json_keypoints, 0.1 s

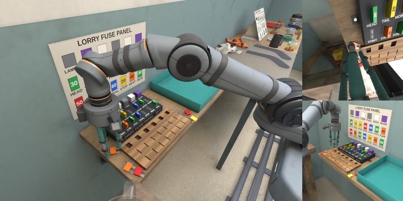R 604 320 44, -8 3 -100, 46 -88 -6, 44. Base. Camera 265 519 542, 50 -62 -61, -76 -65 3
{"arm": {"points": [612.9, 317.1, 163.3, 589.0, 348.2, 45.5, 618.4, 292.0, 41.9]}, "base": [0.0, 0.0, 0.000]}

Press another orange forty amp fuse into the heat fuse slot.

{"arm": {"points": [612.7, 319.4, 163.9, 600.6, 353.0, 45.0, 611.7, 290.4, 43.2]}, "base": [0.0, -0.2, 0.000]}
